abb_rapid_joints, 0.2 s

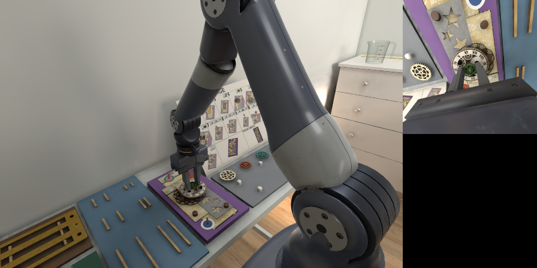R joints 1 41 98 0 41 -2, 474 -9 63, 0 0 -100, -2 100 0, 29. Torso joints 513. Base. Camera -15 310 537, 71 -54 -46, -63 -77 -7
MoveAbsJ [1.3,41.3,98.0,0.2,40.8,-2.4], vmax, fine, tool0;
g_MoveTo 29.3;
Set_torso [512.8];
Set_base [0.0,0.0,0.0];

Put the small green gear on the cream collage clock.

MoveAbsJ [1.4,41.6,98.2,0.2,40.4,-2.5], vmax, fine, tool0;
g_MoveTo 0.0;
